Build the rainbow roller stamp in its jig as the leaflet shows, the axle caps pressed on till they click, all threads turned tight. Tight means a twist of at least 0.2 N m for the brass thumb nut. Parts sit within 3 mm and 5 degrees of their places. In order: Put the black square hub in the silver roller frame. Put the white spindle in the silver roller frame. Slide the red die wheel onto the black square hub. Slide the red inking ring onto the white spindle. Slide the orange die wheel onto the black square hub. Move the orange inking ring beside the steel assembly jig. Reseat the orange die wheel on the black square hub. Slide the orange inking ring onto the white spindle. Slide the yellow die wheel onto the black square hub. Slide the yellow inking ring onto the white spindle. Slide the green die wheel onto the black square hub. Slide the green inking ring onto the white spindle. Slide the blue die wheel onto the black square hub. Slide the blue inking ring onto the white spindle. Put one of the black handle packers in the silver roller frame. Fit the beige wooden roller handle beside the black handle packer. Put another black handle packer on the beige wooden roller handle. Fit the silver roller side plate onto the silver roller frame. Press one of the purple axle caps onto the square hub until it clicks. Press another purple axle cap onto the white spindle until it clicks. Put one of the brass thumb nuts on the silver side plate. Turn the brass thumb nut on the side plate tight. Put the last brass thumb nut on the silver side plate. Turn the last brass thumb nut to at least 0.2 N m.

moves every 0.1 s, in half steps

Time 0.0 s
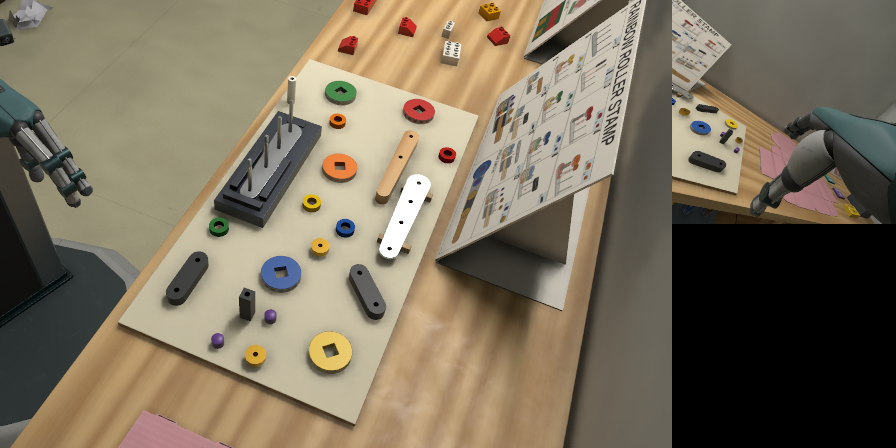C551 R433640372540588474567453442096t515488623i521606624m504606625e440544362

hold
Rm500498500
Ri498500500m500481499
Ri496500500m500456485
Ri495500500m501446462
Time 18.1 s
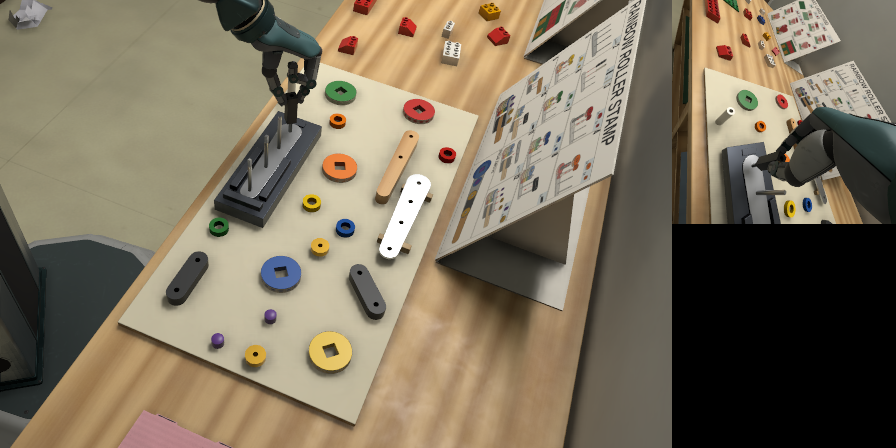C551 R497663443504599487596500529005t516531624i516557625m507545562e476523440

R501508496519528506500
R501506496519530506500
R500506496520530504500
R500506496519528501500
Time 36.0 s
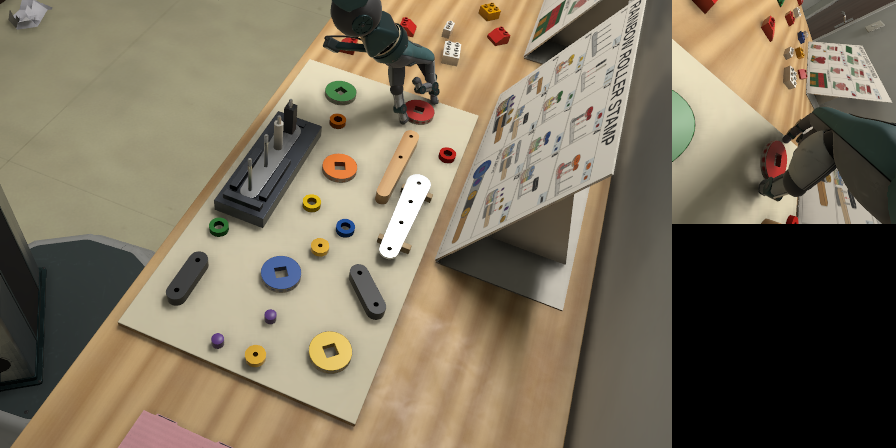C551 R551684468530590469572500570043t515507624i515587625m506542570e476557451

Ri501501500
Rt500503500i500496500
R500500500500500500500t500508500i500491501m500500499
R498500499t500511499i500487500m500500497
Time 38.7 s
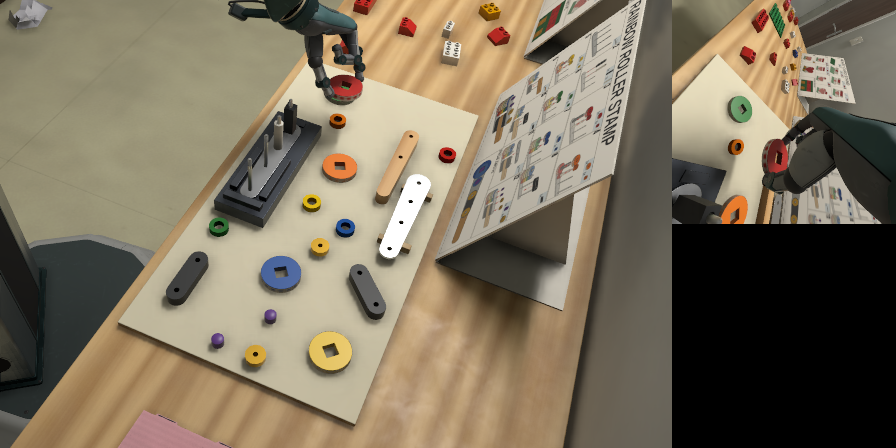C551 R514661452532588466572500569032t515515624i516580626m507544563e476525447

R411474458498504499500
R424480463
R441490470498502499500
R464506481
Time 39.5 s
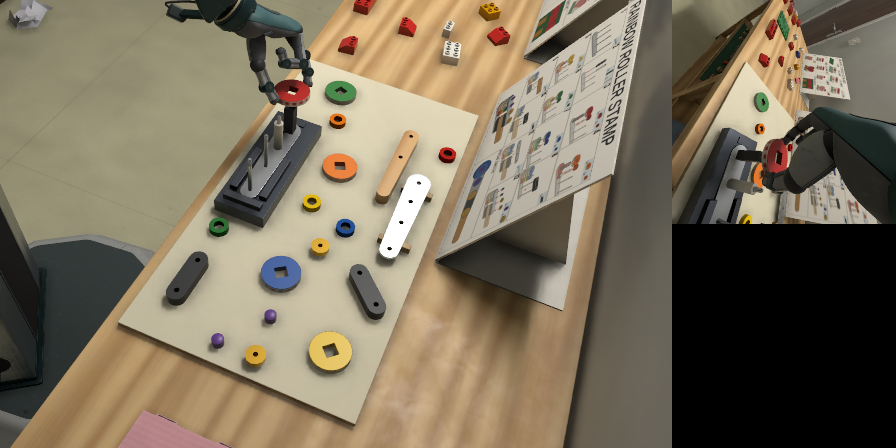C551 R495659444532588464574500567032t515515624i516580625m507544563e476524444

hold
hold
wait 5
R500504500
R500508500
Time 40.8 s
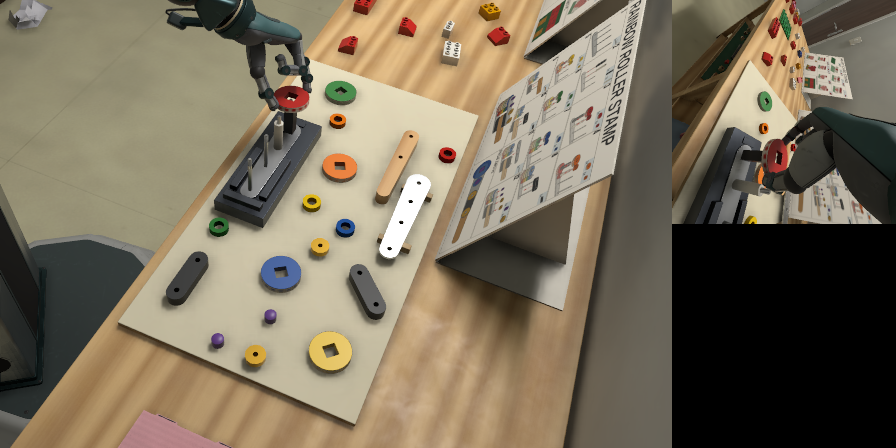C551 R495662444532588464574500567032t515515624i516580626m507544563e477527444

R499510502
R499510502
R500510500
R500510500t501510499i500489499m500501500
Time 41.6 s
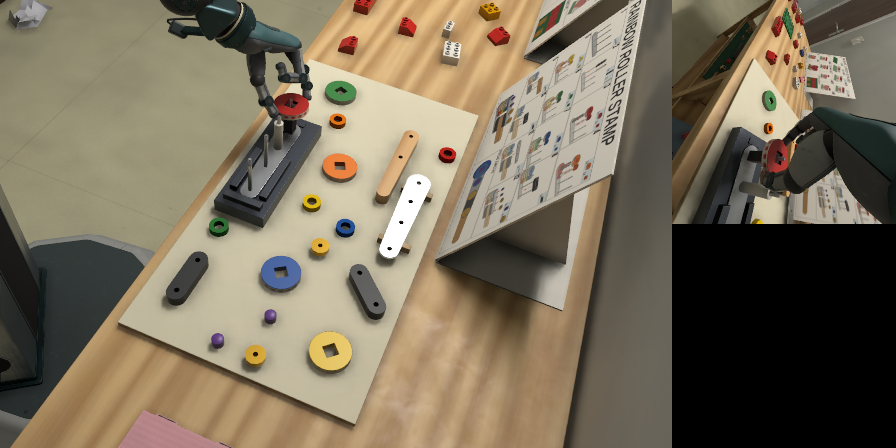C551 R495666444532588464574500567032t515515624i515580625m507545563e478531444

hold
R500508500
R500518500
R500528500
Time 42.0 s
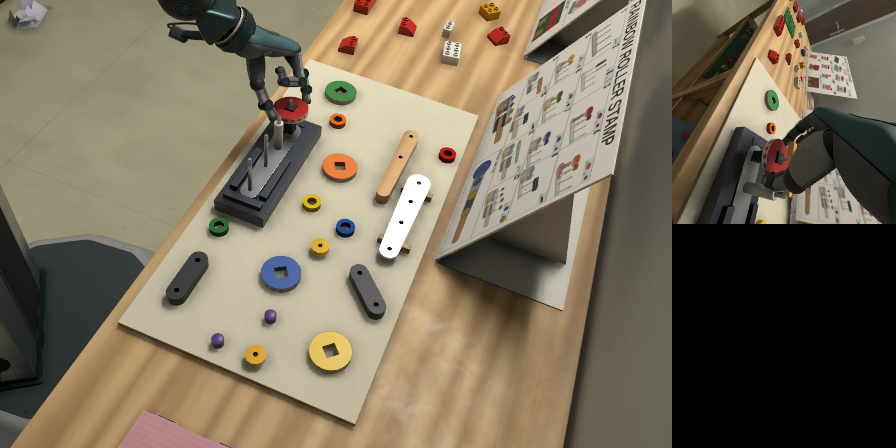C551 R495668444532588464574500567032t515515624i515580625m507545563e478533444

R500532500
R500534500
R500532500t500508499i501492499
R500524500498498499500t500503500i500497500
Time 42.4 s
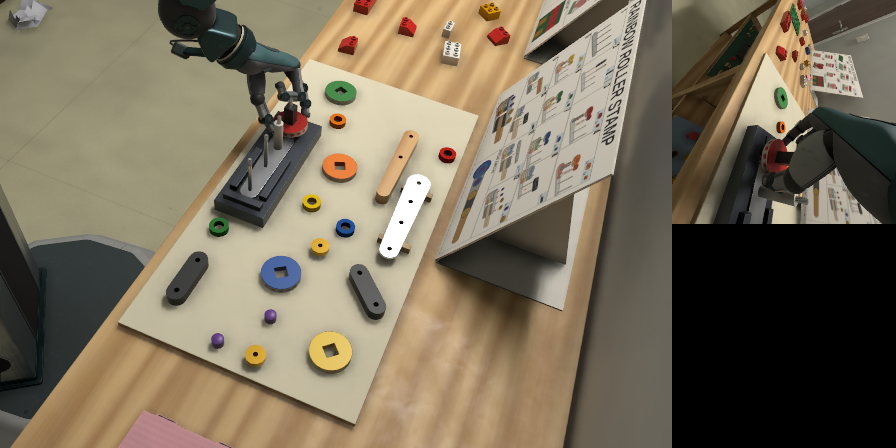C551 R495675444532587464574500567033t515515624i515580625m507545562e478541444

R500516500t500499500i500501500
R497512501498498499500t500497500i500504500
Rt500496500i500506500
Rt500493500i500506500m500500502
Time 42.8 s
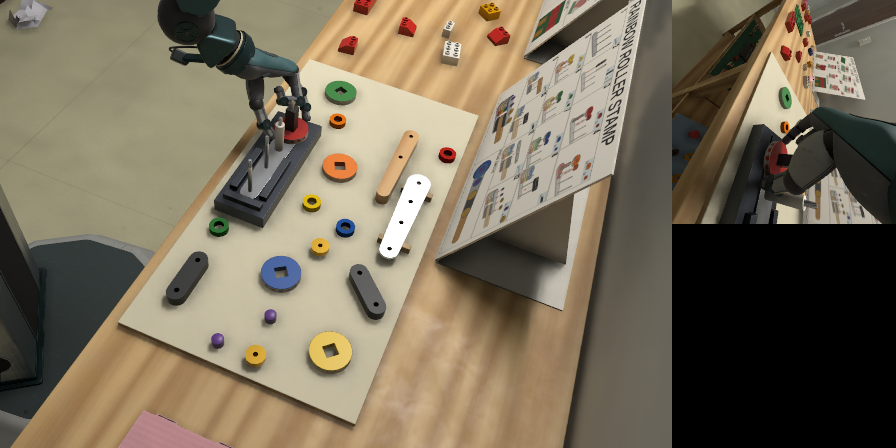C551 R495677444533587463573501568039t515511625i515585625m507545563e478543444

Rt500495500i500503500m500499509
Rm500499508
Rm499499511
Rm499500509
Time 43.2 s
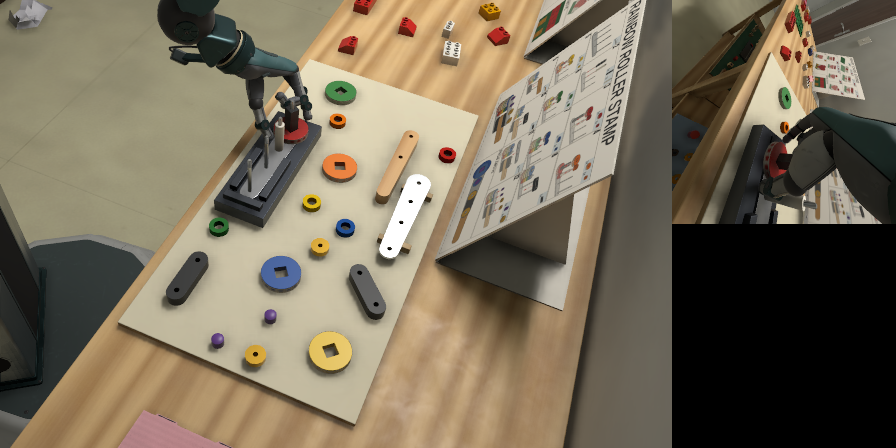C551 R495677444533587463573501568043t515507625i515587625m506543574e478543444

Rm500500505
hold
R502496501m500500501
R502484501m500499500
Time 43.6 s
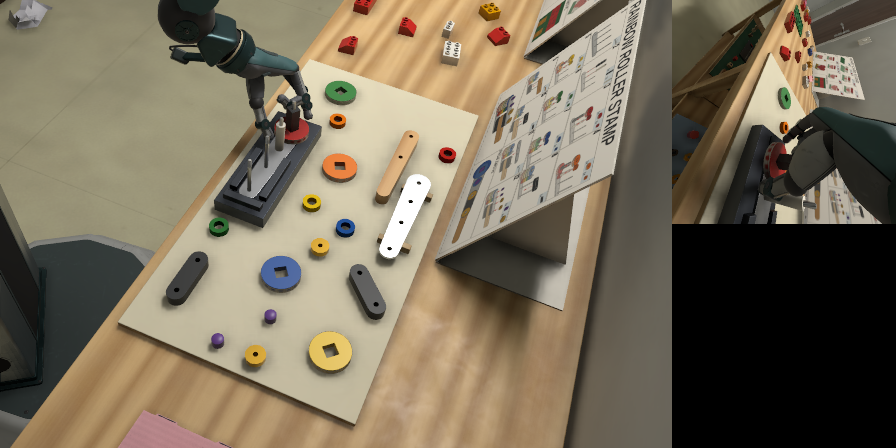C551 R495676444533587463573501568044t515506625i515587625m506543578e478543444

R500466500
R498444499m500500498
R503430499500502500500m500501497
R507430499502504501500
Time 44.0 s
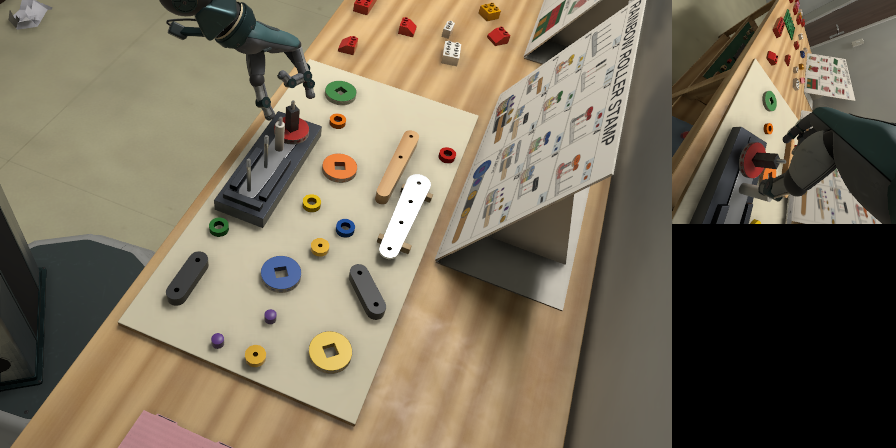C551 R495666444533587464573500568044t515506625i515587625m506543576e478532444

R519444497505508504500t500508500i500491500
R541468495511516509500t500511500i500488500
R559490494516524513500t500510500i500494500
R568506493518526514500t500503500i501497500m500500499
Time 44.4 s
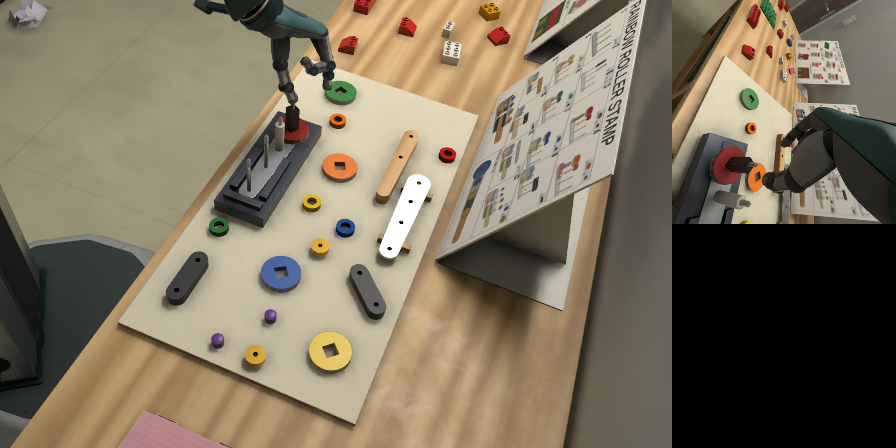C551 R505659443522592468582500557029t515517625i515578626m506544575e476521442

R570516492517528511500t500499500i500498500
R572518492517528511500t500499500i500497500
R574518493520528510500t501505499i501493499m500500499
R575520491519530507500t500501500i500498500m500500501
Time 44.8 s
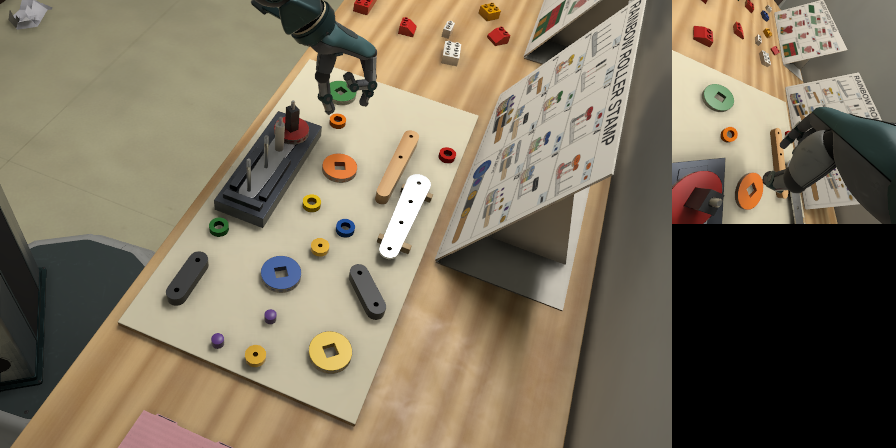C551 R520663442509597478592500539025t515518624i516572625m506544573e477523438

R575522491519530506500t500501500i500501500m500500501
R577520492519530506500
R577520490519530506500t500501500
R579522491518528503500i500501500
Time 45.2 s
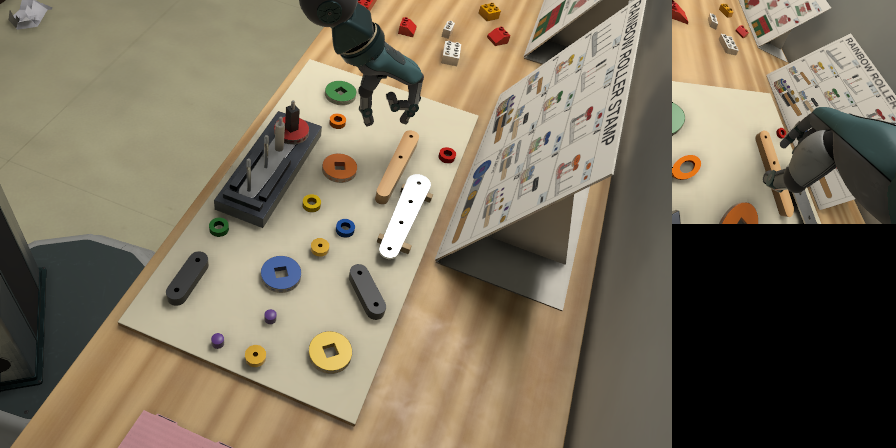C551 R536668441500600491598501517026t515518624i515575625m506544574e478530435

R579522491519528501500
R579522491520530499500
R578522488520530499500
R574522489519528497500
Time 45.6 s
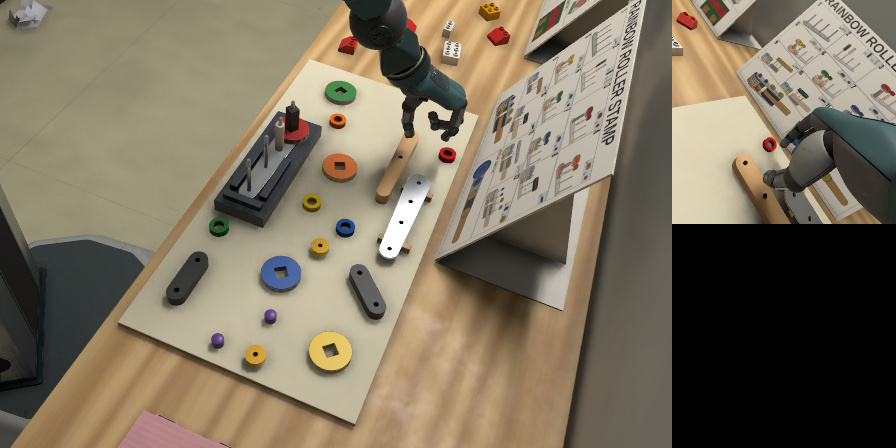C551 R553673439499600505600501495026t515518624i515575625m506544574e480543433

R564520491517524496500
R545514495512518498500
R527508496507510499500
hold
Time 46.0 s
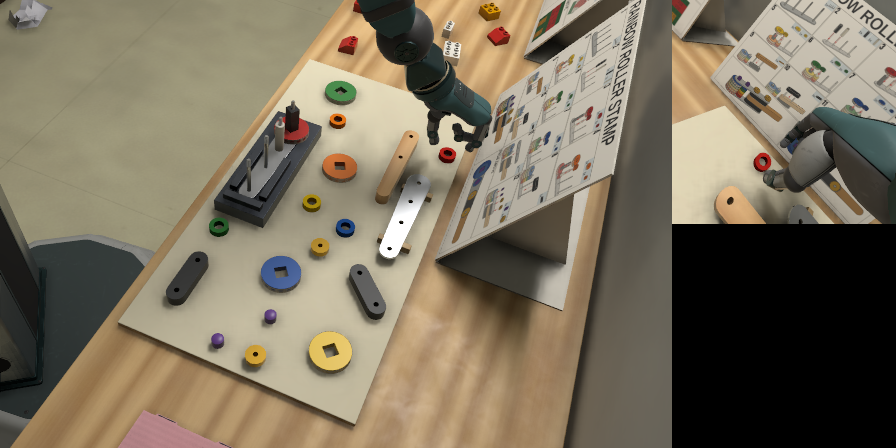C551 R562676438501599513599501484026t515518624i515575625m506544574e479553432

hold
hold
hold
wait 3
R501508503
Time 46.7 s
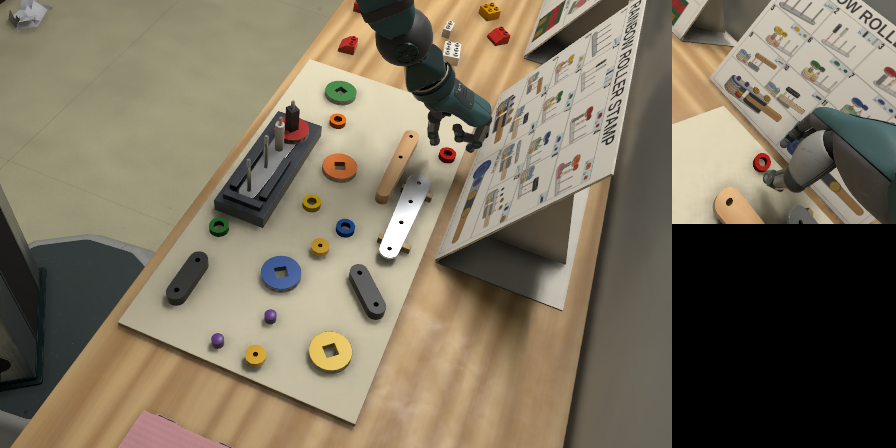C551 R562675438502599513599500484026t515518624i515575625m506544574e479553432

R502518505
R501528509501498498500
R502532512t500505500i500495500
R500528511500498500500
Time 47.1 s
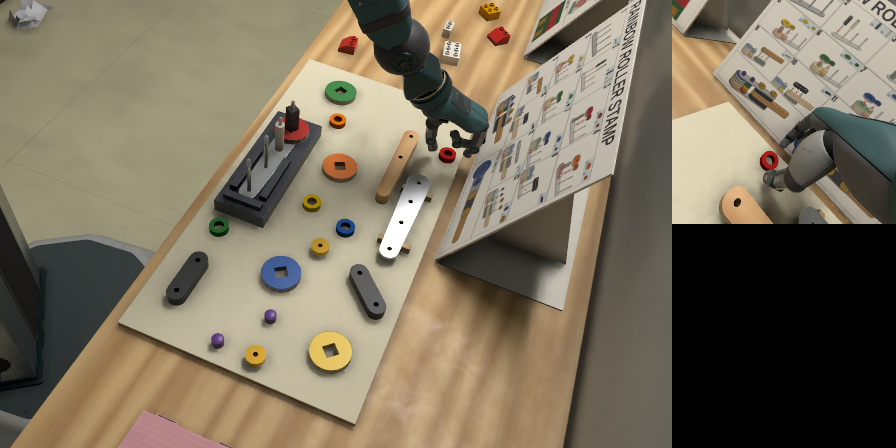C551 R562681440502599513599500485025t515519624i515574625m506544574e478559432

R499520508t500505500i500495500
R500512504t500504500i500495500
Rt500504500i500495500
Rt500504500i500495500
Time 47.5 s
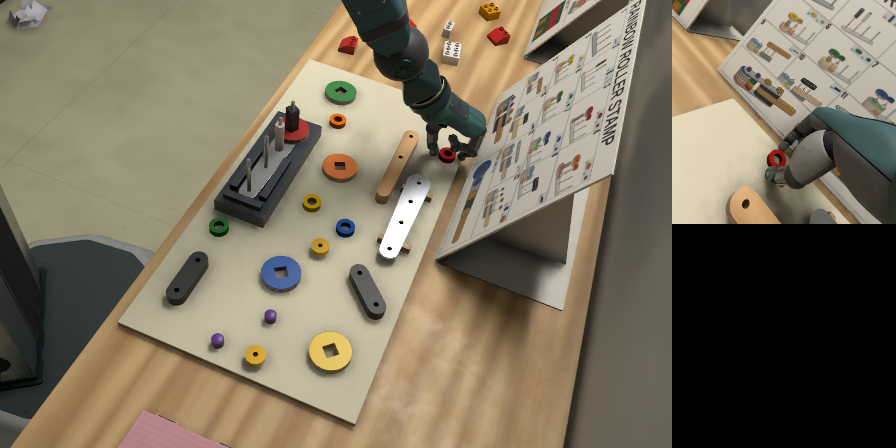C551 R562684441502599513599500486016t515524625i516568625m506544574e478563433

Rt500505500i500495500
Rt500505500i500495500
Rt500503499i500498499
Rt500507498i500494498m500500498
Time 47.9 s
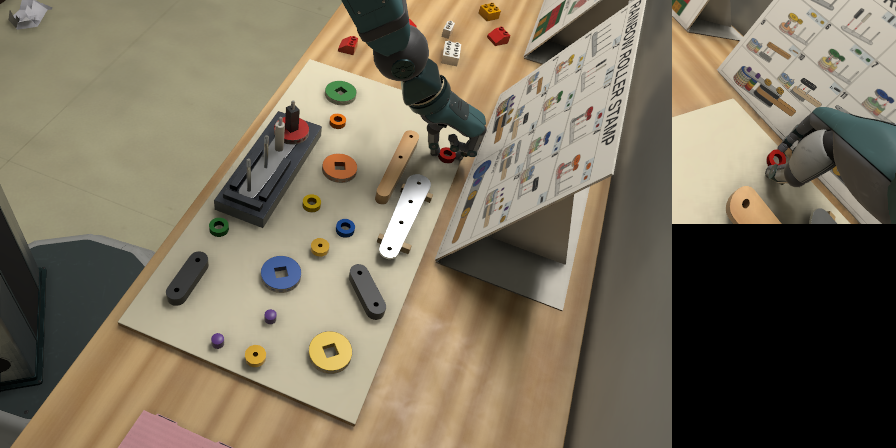C551 R562683441502599513599500486014t515526625i515565626m506544574e478563433

Rt500509498i501493498m500500497
Rt500509498m500500497
Rt500510498i501493498m500500497
R500498500m500500497
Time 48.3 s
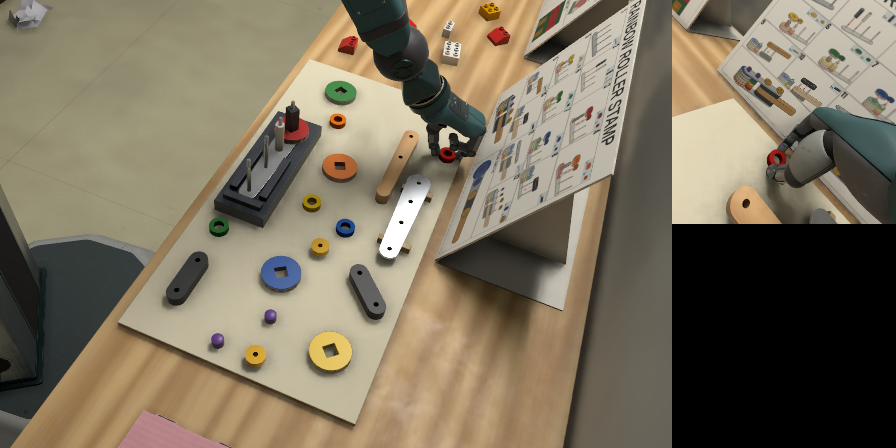C551 R562684441502599513599500486013t515527625i516564625m506544571e478563433

R500488500m500500497
R496476499
R477468497t501508498i501492498m500500497
R453466494
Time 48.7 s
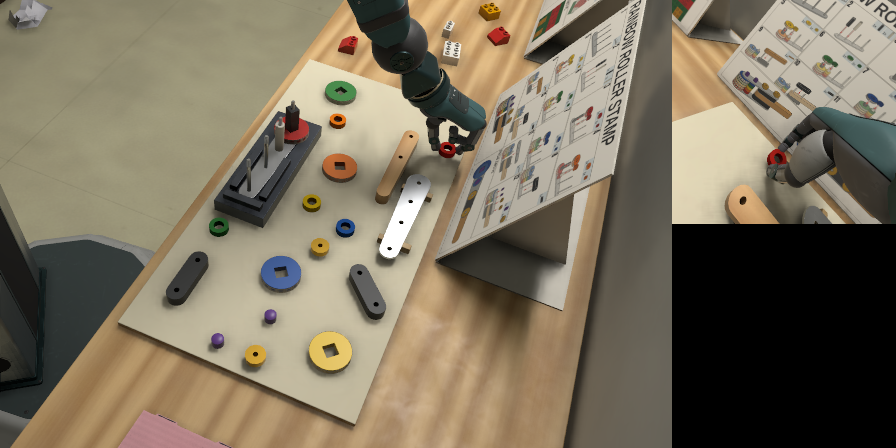C551 R560679441502599513599500486012t515527624i515565625m506544568e479556433

R426466490m500500497
R406466486500502500500
R398466487m500500497
R395466488499502502500
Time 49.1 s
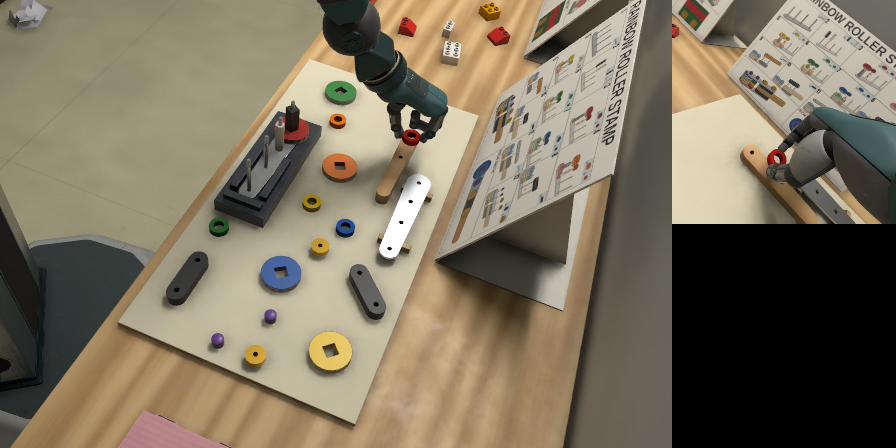C551 R542672438503599513599499485012t515527624i515565625m506544564e479538432

R395466488501502503500
R396466486501504503500
R396466486
R394468485499502502500
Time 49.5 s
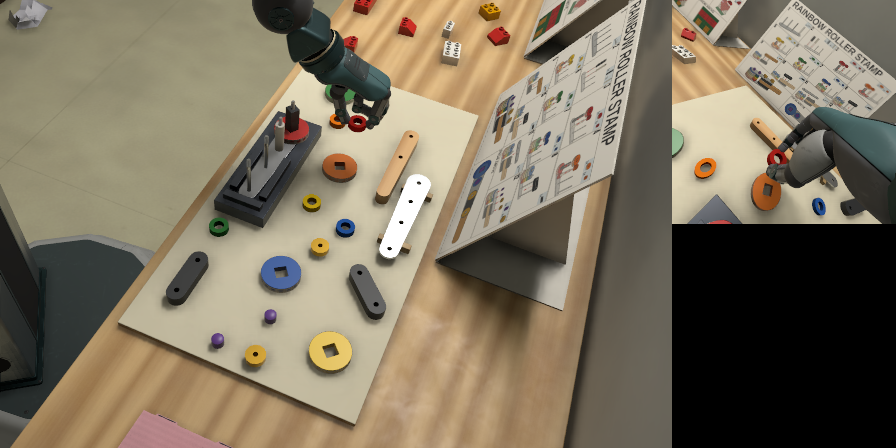C551 R519664435503599513598500482012t515527624i515565625m506544563e477525430

R396468486499504502500
R398468487
R409474489500504500500
R428486490500504500500
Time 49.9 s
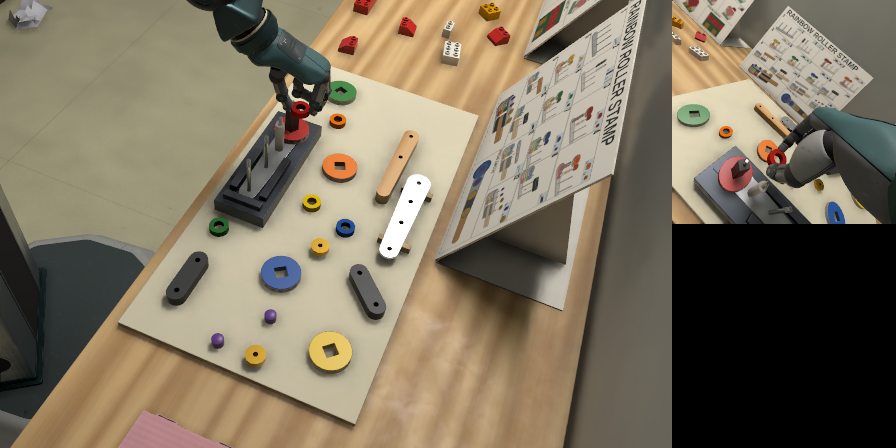C551 R498657433503599513598499480012t515527624i515565625m506544563e475518428

R457504494
R481516499
R494514500
hold
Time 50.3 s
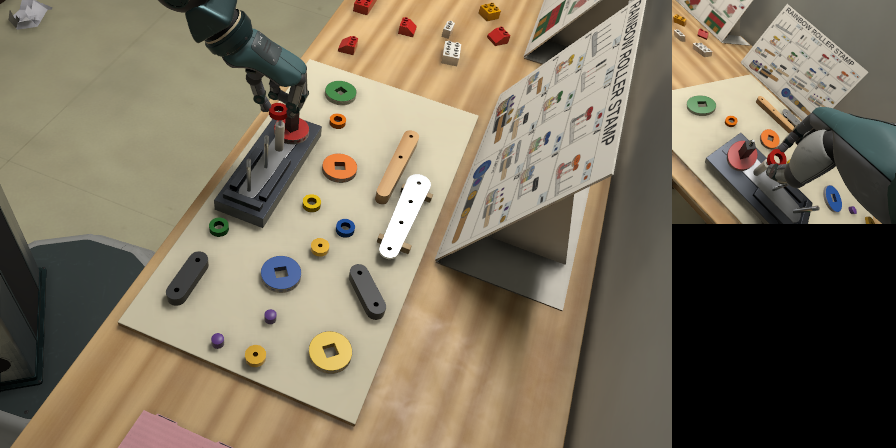C551 R492659432503599513598500479012t515527624i515565625m506544563e476520427

hold
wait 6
R499500502
R501504503
R502508505
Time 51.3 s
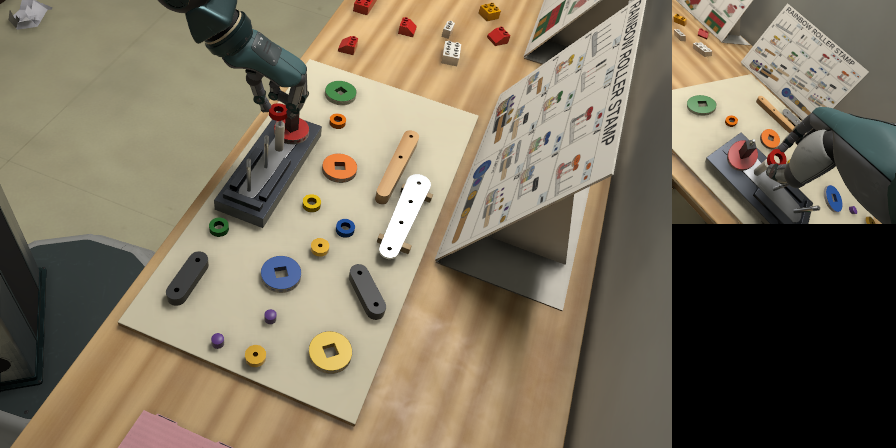C551 R492659432503599513598500479012t515527624i515565625m506544563e476521427

R502510505
R503510503500500500500
R502510501
R500510500
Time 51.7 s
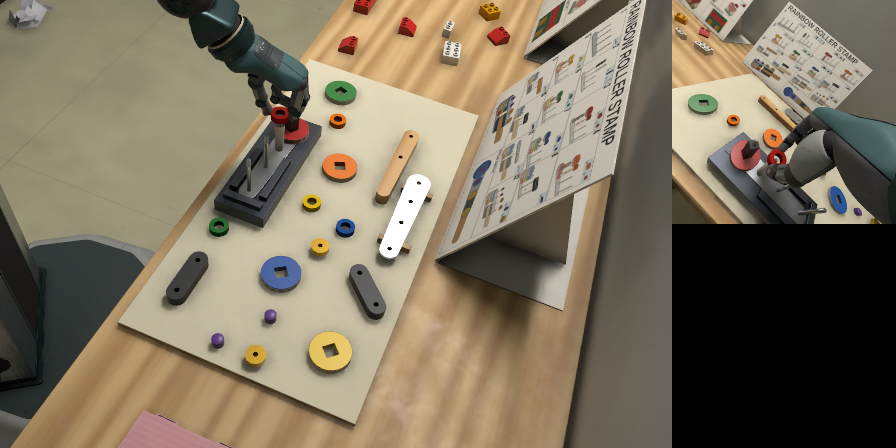C551 R493662433503599513598500479012t515527624i515565625m506544563e477523428

R500510500
R500512500
R500512500
R500510500
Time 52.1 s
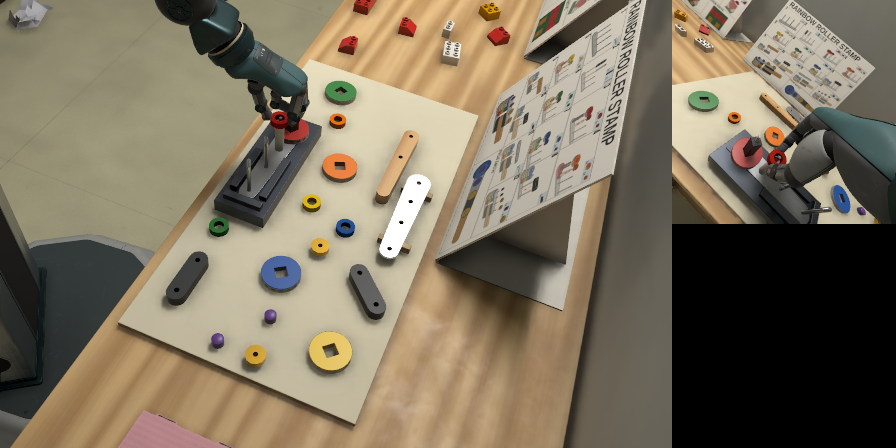C551 R493664433503599513598500479012t515527624i515565625m506544563e478526428

R500510500
hold
hold
R498504499
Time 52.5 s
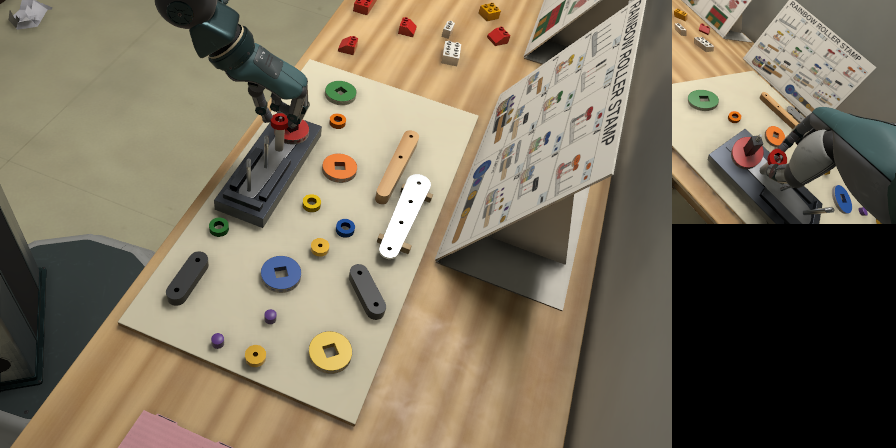C551 R493665433503599513598500479012t515527624i515564625m506544563e478527428

hold
hold
R500514500
R500524500
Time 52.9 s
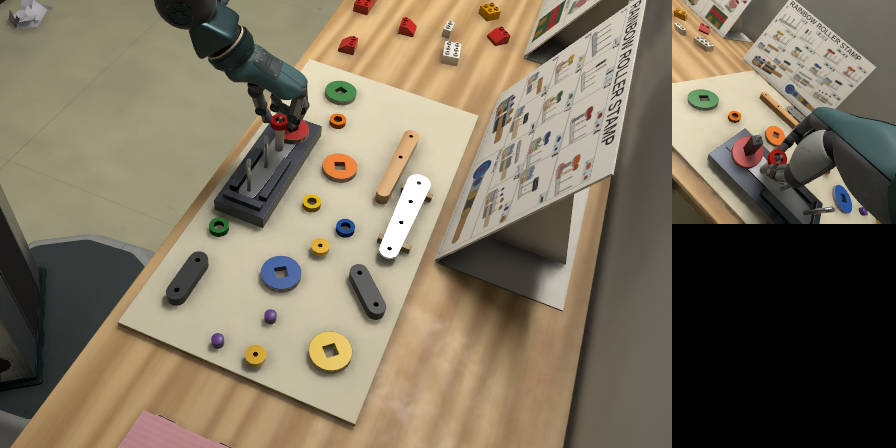C551 R492666433503599513598500479012t515527624i515565625m506544563e478528428

R500530500
R500532500
R500534500t499508498m500501500
R500532500t499506499i501494499
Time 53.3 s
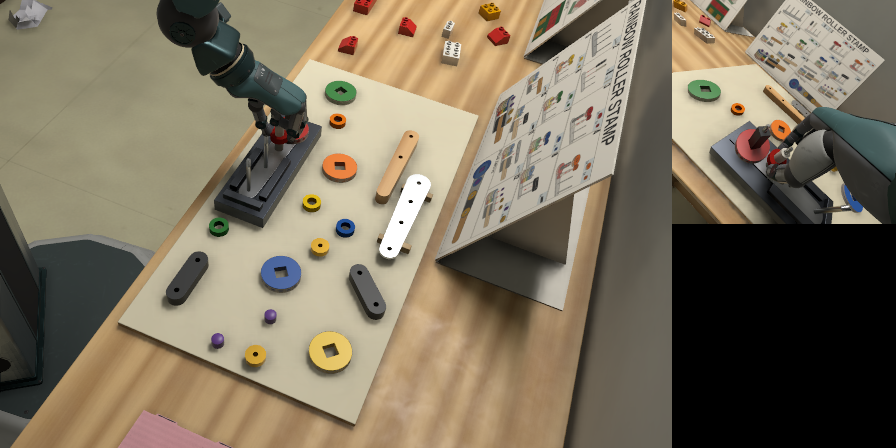C551 R493673433503599513598500479012t515527624i515565625m506544563e479535428

R500524500t500502500i500498500
R498516499t501499500i500501500m500499500
R500508500t501497500i500503500
Rt500495500i500505500
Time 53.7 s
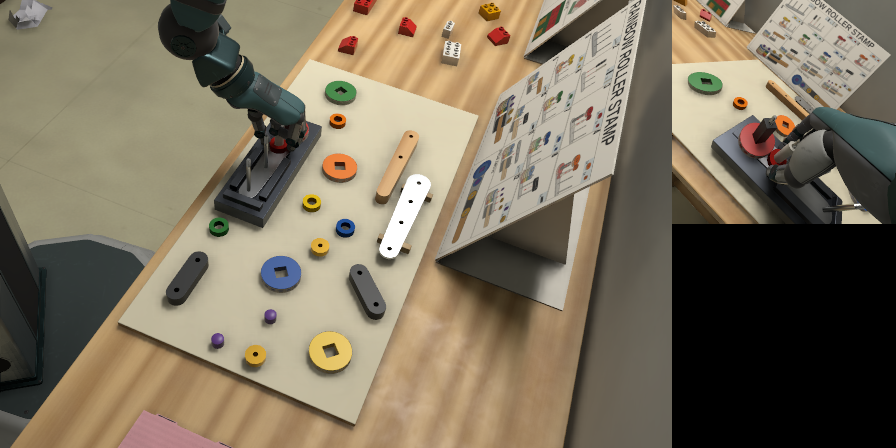C551 R493677433503599513598500479015t515525625i515567626m507544563e479539428

Rt500494500i500507500m500499505
Rt500496500i500505500m500500507
Rm500500507
Rm500500505
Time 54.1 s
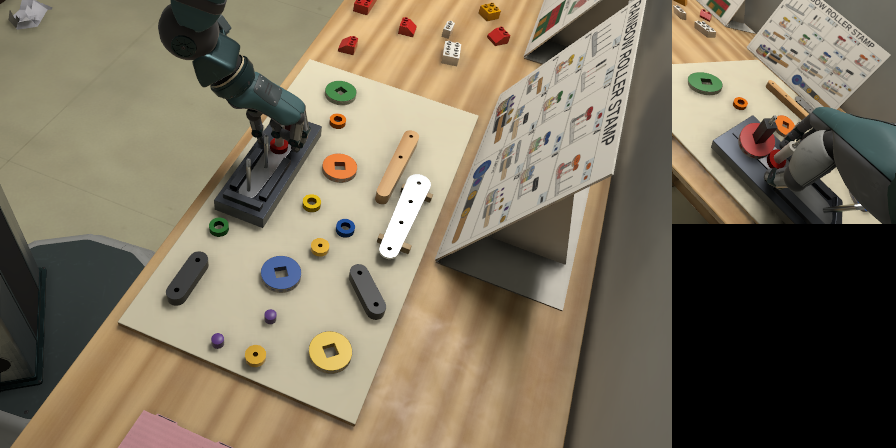C551 R493677433503599513598500479023t515520625i515573626m506543569e479539428

Rm500500505
Rm500501505
R500498500m499501506
R500488500
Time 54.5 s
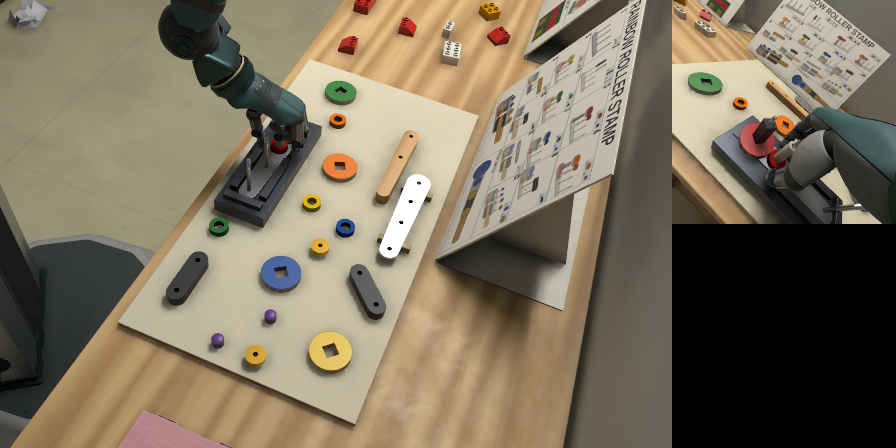C551 R493677433503599513598500479023t515520625i515573626m506544575e479539428

R500474500
R500450500m500500499
R500430500499498502500m500500498
R504426500497496501500
